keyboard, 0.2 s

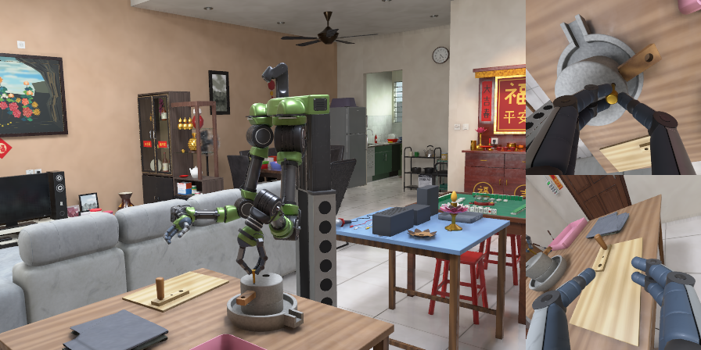R -411 515 2059, -18 37 -91, -88 36 32, 50, tips 0 -34 146, 12 33 147, -12 33 147. L -48 509 1554, 4 100 3, -93 5 -36, 6, tips 0 13 144, 12 -10 146, -12 -11 146. Base. Camera 1502, 0 12 99, 100 3 0

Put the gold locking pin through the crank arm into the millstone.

L> f5 x6
